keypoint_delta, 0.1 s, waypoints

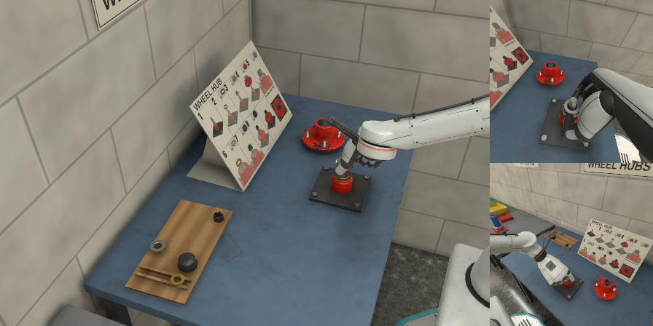R 245 920 1092, -35 91 23, 55 0 83, 24, tips 23 35 155, 24 97 157, 9 64 89, -14 61 79, -31 60 72. Base. Camera 1015, -2 64 77, 100 3 0

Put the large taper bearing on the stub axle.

R501507500508501512491501487t501508498i501494498m500500501r500500499l501499500 B500500500
